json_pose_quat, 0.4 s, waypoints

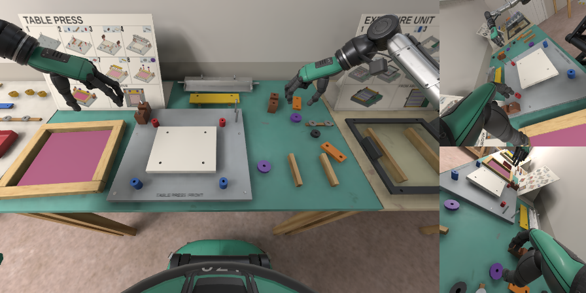R 571 -264 94, 0 0 -100, 26 97 0, 46, tips 15 16 124, 24 77 125, 6 77 125, -9 40 66, -21 39 59. L 481 323 156, 0 1 -100, -26 96 1, 89, tips 15 5 124, 24 -99 125, 6 -99 125, -10 -40 66, -21 -39 59. Base. Head 0 46. Camera 144 0 440, 57 0 -82, 0 -100 0
{"right": {"position": [0.571, -0.264, 0.094], "rotation": [0.000, -0.130, -0.992, 0.000], "gripper": 0.046, "thumb": [0.015, 0.016, 0.124], "index": [0.024, 0.077, 0.125], "middle": [0.006, 0.077, 0.125], "ring": [-0.009, 0.040, 0.066], "little": [-0.021, 0.039, 0.059]}, "left": {"position": [0.481, 0.323, 0.156], "rotation": [0.001, -0.133, 0.991, 0.004], "gripper": 0.089, "thumb": [0.015, 0.005, 0.124], "index": [0.024, -0.099, 0.125], "middle": [0.006, -0.099, 0.125], "ring": [-0.010, -0.040, 0.066], "little": [-0.021, -0.039, 0.059]}, "base": [0.000, 0.000, 0.000], "head": [0.001, 0.808]}

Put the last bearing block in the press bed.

{"right": {"position": [0.570, -0.264, 0.094], "index": [0.024, 0.078, 0.125], "middle": [0.006, 0.078, 0.125], "little": [-0.021, 0.039, 0.060]}, "left": {"little": [-0.021, -0.040, 0.059]}, "base": [0.056, 0.042, 0.000]}
